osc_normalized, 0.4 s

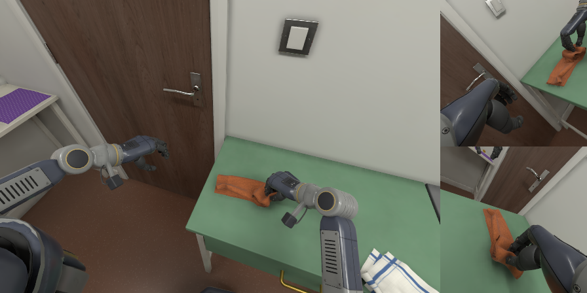R 465 -86 847, 15 14 -98, 71 68 20, 3, tips 15 34 126, 21 53 126, 4 51 127, -13 47 122, -28 49 110. L 459 283 943, 28 -19 -94, -79 51 -34, 37, tips 15 -21 124, 21 -73 126, 4 -72 126, -13 -73 121, -28 -75 109. Base. Camera 109 16 1455, 66 13 -74, 19 -98 0

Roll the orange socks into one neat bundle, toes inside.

[0.052, 0.210, 0.155, -0.394, 0.291, 0.438, 1.00, 0.000, 0.035, -0.020, -0.001, -0.018, -0.008, 0.001, -0.010, -0.009, 0.000, 0.000, 0.000, 0.000, 0.000, 0.000, 0.000, 0.000, 0.000, 0.000, 0.000, 0.000, 0.24, 0.000, 0.000, 0.000, 0.000, 0.000, 0.000, 0.000, 0.000, 0.000, 0.000, 0.000, 0.000, 0.000, 0.000, 0.000, 0.000, 0.000, 0.000]
